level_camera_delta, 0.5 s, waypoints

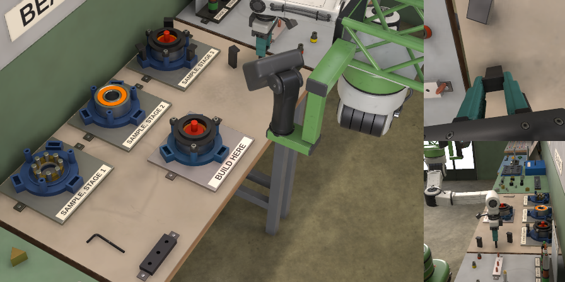R 163 1307 1600, 0 100 0, -41 0 -91, 30. Base. Camera 1364, 0 73 68, 100 0 0

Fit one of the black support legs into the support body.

R485442453500500500495 B500500500
